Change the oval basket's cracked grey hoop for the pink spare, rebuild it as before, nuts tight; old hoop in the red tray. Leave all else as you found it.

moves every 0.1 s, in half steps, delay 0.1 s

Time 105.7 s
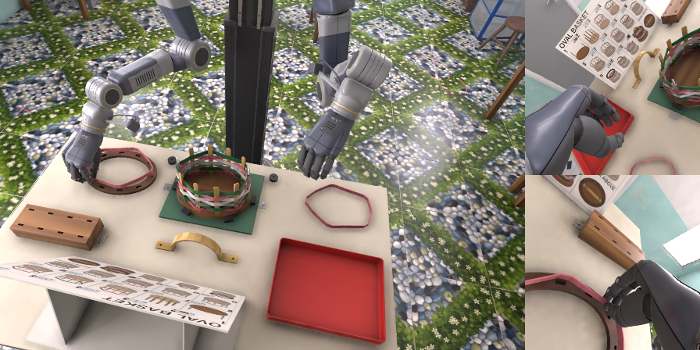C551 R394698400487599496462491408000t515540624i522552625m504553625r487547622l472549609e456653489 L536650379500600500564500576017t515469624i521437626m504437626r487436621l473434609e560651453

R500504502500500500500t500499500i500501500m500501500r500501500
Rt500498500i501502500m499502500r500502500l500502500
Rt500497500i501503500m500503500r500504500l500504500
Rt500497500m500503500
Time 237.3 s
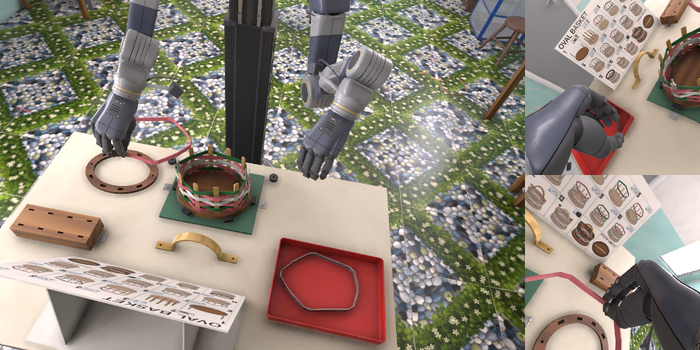C551 R431660391482598503467497406000t515539624i522551625m505552625r488547622l472548610e417650474 L535650379500600500565500576018t515469624i521437625m504437625r487436622l472435610e549652450

R600500476496500500500
R602500478496498500500
R600502478e514476422
R590502480498498500500
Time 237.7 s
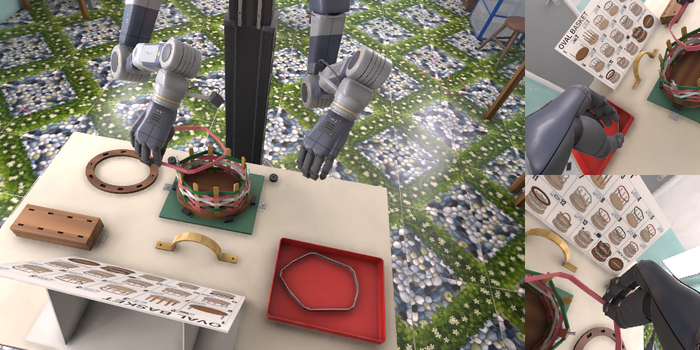C551 R450660386481598501467495406000t515539624i522551625m505552625r488547622l472548610e418647462 L535650379500600500565500576018t515469624i521437625m504437625r487436622l472435610e549652450

R572500484
R542500494498500500500
hold
hold
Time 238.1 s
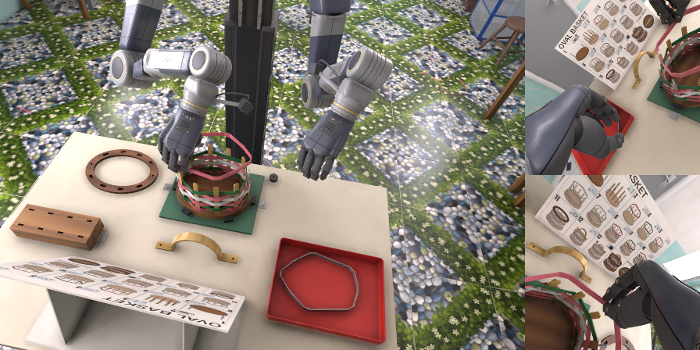C551 R463660383481598500467494406000t515539624i522551625m505552625r488547622l472548610e423643450 L535650379500600500565500576018t515469624i521437625m504437625r487436622l472435610e549652450

hold
hold
hold
R500500500
hold
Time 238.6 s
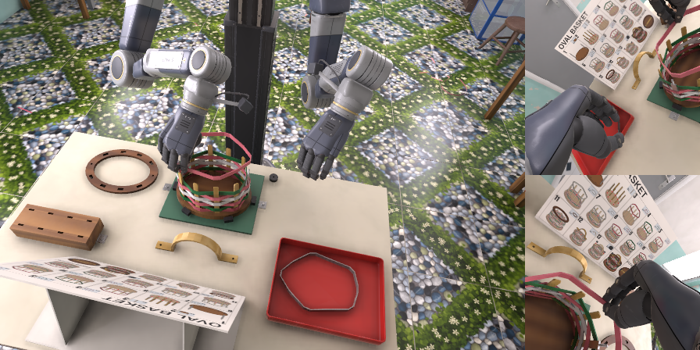C551 R462660383481598500468494406000t515539624i522551625m505552625r488547622l472548610e423643450 L535650379500600500565500576018t515469624i521437625m504437625r487436622l472435610e549652450

hold
R498498502
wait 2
R498504500494506498500
R498510500490514498500
